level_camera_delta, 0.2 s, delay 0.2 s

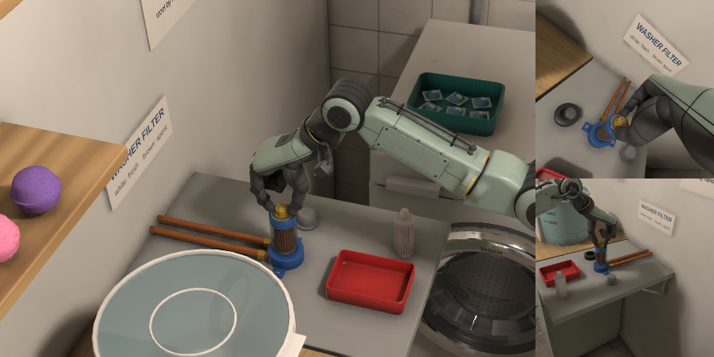R -61 1065 1177, 0 100 0, -93 0 37, 11, tips 20 36 149, 21 79 150, 7 53 89, -13 49 80. Base. Camera 1198, -5 65 76, 100 8 0

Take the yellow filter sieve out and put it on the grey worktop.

R500500500500500500495t500501500i500493500m500500500r500500500 B500500500
